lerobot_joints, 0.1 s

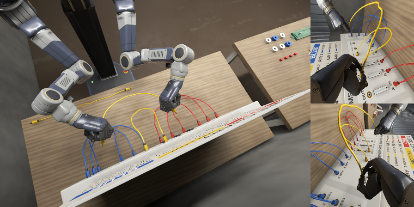R joints -26 52 33 87 11 -87 -102, 651 -86 252, 75 -11 -65, 13 99 -1, 2, tips 18 35 107, 19 59 108, 7 45 63, -10 43 56, -22 42 51. L joints -10 55 40 86 17 -99 -116, 642 233 252, 75 13 -65, -16 99 1, 2, tips 19 -34 107, 18 -58 108, 7 -45 63, -10 -43 56, -22 -42 51. Torso joints 573. Base. Camera 742 43 868, -24 20 -95, 39 92 9
{"right_j1.pos": -26.2, "right_j2.pos": 52.3, "right_j3.pos": 32.5, "right_j4.pos": 87.0, "right_j5.pos": 10.8, "right_j6.pos": -87.0, "right_j7.pos": -102.2, "right_grip.pos": 2, "right_thumb_x.pos": 18.4, "right_thumb_y.pos": 34.6, "right_thumb_z.pos": 107.0, "right_index_x.pos": 18.6, "right_index_y.pos": 58.6, "right_index_z.pos": 108.5, "right_middle_x.pos": 6.7, "right_middle_y.pos": 44.9, "right_middle_z.pos": 62.8, "right_ring_x.pos": -10.4, "right_ring_y.pos": 43.3, "right_ring_z.pos": 55.6, "right_little_x.pos": -22.1, "right_little_y.pos": 41.7, "right_little_z.pos": 50.9, "left_j1.pos": -10.4, "left_j2.pos": 55.4, "left_j3.pos": 39.9, "left_j4.pos": 86.1, "left_j5.pos": 16.5, "left_j6.pos": -99.3, "left_j7.pos": -116.3, "left_grip.pos": 2, "left_thumb_x.pos": 19.3, "left_thumb_y.pos": -34.4, "left_thumb_z.pos": 107.2, "left_index_x.pos": 18.3, "left_index_y.pos": -58.3, "left_index_z.pos": 108.3, "left_middle_x.pos": 6.5, "left_middle_y.pos": -44.7, "left_middle_z.pos": 62.5, "left_ring_x.pos": -10.1, "left_ring_y.pos": -43.0, "left_ring_z.pos": 55.8, "left_little_x.pos": -21.9, "left_little_y.pos": -42.1, "left_little_z.pos": 50.5, "t1.pos": 573.3, "forward.pos": 0.0, "left.pos": 0.0, "turn_left.pos": 0.0}

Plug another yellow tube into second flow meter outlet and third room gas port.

{"right_j1.pos": -22.4, "right_j2.pos": 56.3, "right_j3.pos": 32.5, "right_j4.pos": 73.3, "right_j5.pos": 15.4, "right_j6.pos": -82.3, "right_j7.pos": -109.8, "right_grip.pos": 0, "right_thumb_x.pos": 21.4, "right_thumb_y.pos": 61.6, "right_thumb_z.pos": 86.0, "right_index_x.pos": 24.6, "right_index_y.pos": 33.7, "right_index_z.pos": 88.3, "right_middle_x.pos": 6.7, "right_middle_y.pos": 45.0, "right_middle_z.pos": 62.8, "right_ring_x.pos": -10.6, "right_ring_y.pos": 43.6, "right_ring_z.pos": 55.3, "right_little_x.pos": -21.3, "right_little_y.pos": 40.9, "right_little_z.pos": 51.0, "left_j1.pos": -6.8, "left_j2.pos": 59.2, "left_j3.pos": 39.1, "left_j4.pos": 71.5, "left_j5.pos": 18.8, "left_j6.pos": -94.0, "left_j7.pos": -123.0, "left_grip.pos": 0, "left_thumb_x.pos": 21.7, "left_thumb_y.pos": -61.0, "left_thumb_z.pos": 86.9, "left_index_x.pos": 24.4, "left_index_y.pos": -33.3, "left_index_z.pos": 88.2, "left_middle_x.pos": 6.6, "left_middle_y.pos": -44.8, "left_middle_z.pos": 62.5, "left_ring_x.pos": -10.6, "left_ring_y.pos": -42.4, "left_ring_z.pos": 55.4, "left_little_x.pos": -21.3, "left_little_y.pos": -41.4, "left_little_z.pos": 50.8, "t1.pos": 573.1, "forward.pos": 0.1, "left.pos": 0.0, "turn_left.pos": 0.0}
